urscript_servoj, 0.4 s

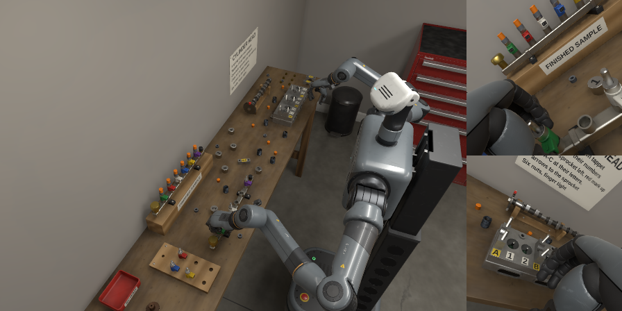R joints -46 55 58 118 -109 72 -169, 342 -522 160, 1 1 -100, 92 -40 0, 36, tips 17 21 123, 26 73 125, 6 73 124, -13 40 66. L joints 0 79 -22 130 32 -51 58, 523 297 74, 12 -3 -99, -99 3 -12, 29, tips 16 -20 124, 25 -67 125, 6 -65 125, -14 -43 56. Torso joints 665. Base. Camera 211 963 1194, 26 -66 -71, -93 -36 0
servoj([-0.8056, 0.9542, 1.0059, 2.0681, -1.9097, 1.2521, -2.9554]) # right
rq_move(159) # right
set_thumb([0.017, 0.021, 0.123]) # right
set_index([0.026, 0.073, 0.125]) # right
set_middle([0.006, 0.073, 0.124]) # right
set_ring([-0.013, 0.040, 0.066]) # right
servoj([0.0056, 1.3731, -0.3827, 2.2712, 0.5563, -0.8914, 1.0092]) # left
rq_move(177) # left
set_thumb([0.016, -0.020, 0.124]) # left
set_index([0.025, -0.067, 0.125]) # left
set_middle([0.006, -0.065, 0.125]) # left
set_ring([-0.014, -0.043, 0.056]) # left
set_torso([0.665])
set_base([0.000, 0.000, 0.0000])

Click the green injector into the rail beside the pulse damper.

servoj([-0.8048, 0.9556, 1.0047, 2.0671, -1.9102, 1.2520, -2.9548]) # right
set_thumb([0.017, 0.020, 0.123]) # right
set_index([0.026, 0.072, 0.125]) # right
set_middle([0.006, 0.074, 0.124]) # right
set_ring([-0.013, 0.040, 0.067]) # right
servoj([0.0753, 1.4503, -0.3524, 2.2907, 0.7120, -0.9320, 0.9848]) # left
rq_move(144) # left
set_thumb([0.017, -0.017, 0.124]) # left
set_index([0.026, -0.076, 0.125]) # left
set_middle([0.006, -0.075, 0.125]) # left
set_ring([-0.014, -0.040, 0.063]) # left
set_base([0.000, 0.000, -0.0002])
